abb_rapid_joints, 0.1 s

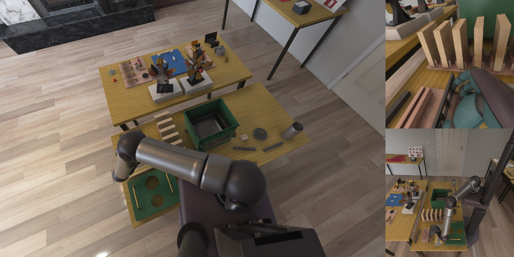R joints -62 97 14 59 98 -73 35, 412 402 44, 70 19 -69, 28 -96 1, 41, tips 14 8 124, 15 84 125, 7 44 66, -9 40 58, -21 40 53. Torso joints 834. Base. Camera 6 148 981, 46 -7 -88, -14 -99 0
MoveAbsJ [-61.7,96.9,14.3,59.5,97.9,-72.8,35.4], vmax, fine, tool0;
g_MoveTo 40.9;
Set_thumb [14.3,7.7,124.3];
Set_index [15.2,83.7,125.3];
Set_middle [6.7,43.6,65.6];
Set_ring [-9.4,40.4,57.8];
Set_little [-21.3,40.3,53.0];
Set_torso [834.5];
Set_base [0.0,0.0,0.0];

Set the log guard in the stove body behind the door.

MoveAbsJ [-61.4,93.9,14.4,62.8,98.2,-73.1,35.9], vmax, fine, tool0;
g_MoveTo 26.1;
Set_thumb [17.4,38.0,119.5];
Set_index [18.2,53.7,119.3];
Set_middle [6.7,44.1,63.2];
Set_ring [-9.4,40.4,57.5];
Set_little [-21.2,40.9,52.0];
Set_base [-0.1,0.0,0.0];
